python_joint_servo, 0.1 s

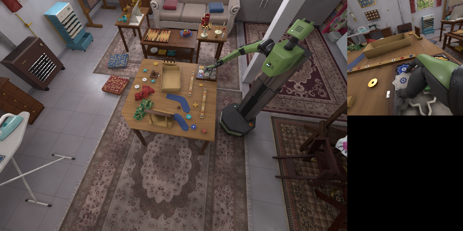R joints -25 47 56 17 115, 323 -561 65, 59 38 -71, 51 -86 -3, 32, tips 16 15 124, 16 80 125, 6 45 63, -11 43 56. Torso joints 838. Base. Camera 1335 518 1482, -20 -45 -87, -89 46 -3
arm.servo_j([-0.432, 0.814, 0.977, 0.294, 2.001])
arm.gripper.move(0.032)
arm.move_thumb(0.016, 0.015, 0.124)
arm.move_index(0.016, 0.080, 0.125)
arm.move_middle(0.006, 0.045, 0.063)
arm.move_ring(-0.011, 0.043, 0.056)
torso.move(0.838)
base.move(0.000, 0.000, 0.000)

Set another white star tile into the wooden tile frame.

arm.servo_j([-0.415, 0.798, 0.959, 0.279, 1.982])
arm.gripper.move(0.017)
arm.move_thumb(0.018, 0.033, 0.121)
arm.move_index(0.017, 0.062, 0.122)
arm.move_middle(0.006, 0.044, 0.063)
